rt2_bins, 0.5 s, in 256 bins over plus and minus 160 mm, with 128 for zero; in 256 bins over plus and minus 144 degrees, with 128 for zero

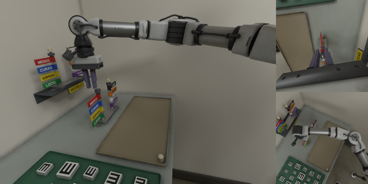R 800 289 202, 1 0 -100, 73 68 0, 16. Camera 256 467 381, 73 -57 -38, -63 -78 -5

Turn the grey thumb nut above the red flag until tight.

0 144 106 129 128 128 171 157
